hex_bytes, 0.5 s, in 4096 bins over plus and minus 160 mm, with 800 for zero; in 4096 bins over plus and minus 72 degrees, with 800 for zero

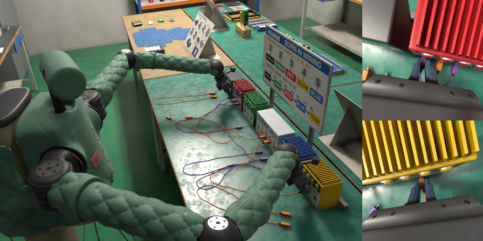R 405 975 1022, 42 90 10, 23 0 -97, 13. L 219 974 1825, 40 91 9, 22 0 -97, 13. Camera 1024, -4 52 85, 100 7 0

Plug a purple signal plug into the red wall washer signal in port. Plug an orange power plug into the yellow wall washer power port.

8087F680E800800800FFF80880181B800800800FFF
